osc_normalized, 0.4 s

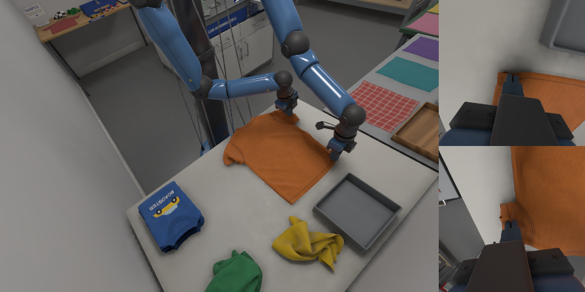R 345 157 58, 0 28 -96, 0 -96 -28, 2. L 623 107 31, 1 0 -100, 0 -100 0, 3. Base. Camera 798 -467 796, -56 28 -78, 61 78 -16

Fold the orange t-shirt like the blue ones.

[0.000, -0.171, 0.105, 0.254, 0.006, 0.000, 1.00, 0.009, -0.047, 0.049, 0.000, 0.000, 0.000, 0.89, 0.000, 0.000, 0.000]
